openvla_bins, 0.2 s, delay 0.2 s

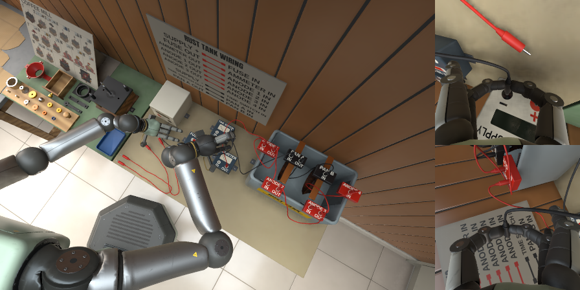R 56 -31 955, 87 -30 38, -32 25 92, 6, tips 0 -14 128, 23 78 145, 0 9 132, -23 77 146. L -247 -78 1245, 48 4 88, -79 -41 45, 5, tips 0 13 128, 23 -87 141, 0 -9 130, -23 -84 143. Base. Camera 1969, -1 -27 -96

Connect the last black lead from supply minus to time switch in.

128 128 128 128 128 128 0 128 128 128 128 128 128 128 128 128 128 128 128 131 124 129 124 126 129 0 128 128 128 128 128 128 128 128 128 128 128 128 128 128 128
